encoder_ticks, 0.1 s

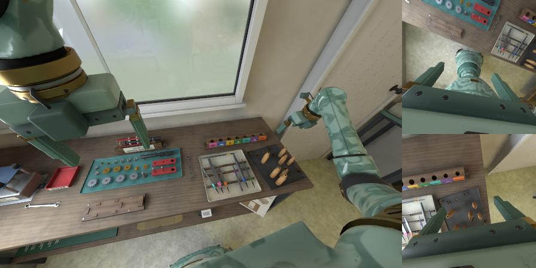R joints 21 46 19 89 83 -122 31, 461 -575 901, 29 -6 -95, -8 -100 4, 110. L joints 145 29 -105 120 158 -95 111, 339 86 1157, 1 -1 -100, 1 -100 1, 110. Torso joints 314. Base. Camera 152 -25 1350, 65 -21 -73, -30 -95 0
2292,2568,2266,3061,2998,658,2400,110,3693,2378,855,3409,3850,963,3307,110,314,0,0,2048

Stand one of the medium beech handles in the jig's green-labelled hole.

2274,2578,2279,3047,3040,605,2443,110,3694,2378,855,3409,3851,962,3308,110,313,0,0,2048
